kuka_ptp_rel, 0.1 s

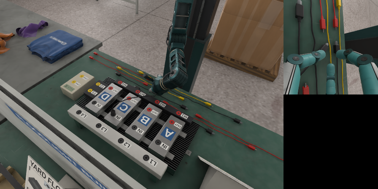R joints -29 -4 95 -38 -105 -144, 242 5 62, -57 -40 -72, -79 51 34, 27, tips 0 -22 153, 19 11 153, -19 11 153. Torso joints 811. Base. Camera 890 317 769, -56 -37 -74, -57 82 3

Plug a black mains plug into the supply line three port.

PTP_REL {A1 -0.61, A2 0.31, A3 -2.15, A4 -0.41, A5 1.01, A6 -0.18}
GRIP(27.3)
